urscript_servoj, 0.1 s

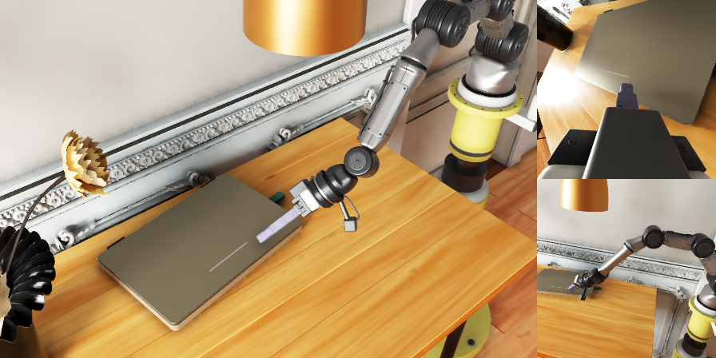R joints -8 43 35 61 82 -26 -10, 681 -4 812, 69 -34 -64, -72 -40 -56, 0. Camera 1162 622 1628, -47 -60 -65, -79 62 0
servoj([-0.1480, 0.7424, 0.6194, 1.0718, 1.4261, -0.4586, -0.1720])
rq_move(255)

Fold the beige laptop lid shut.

servoj([-0.1631, 0.6219, 0.6350, 1.1741, 1.4391, -0.4695, -0.1742])
rq_move(207)
